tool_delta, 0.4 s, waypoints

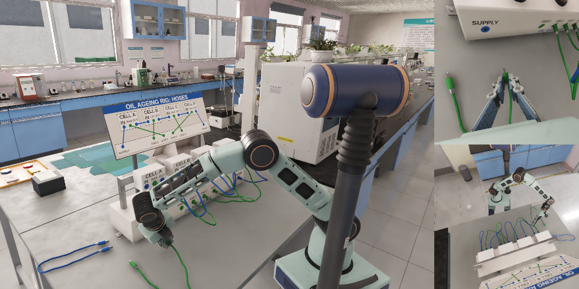R -170 671 806, 8 85 52, 64 -44 62, 12. Base. Camera 727, 1 34 94, 100 -2 0

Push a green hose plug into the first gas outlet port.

R516563542456503475488 B500500500
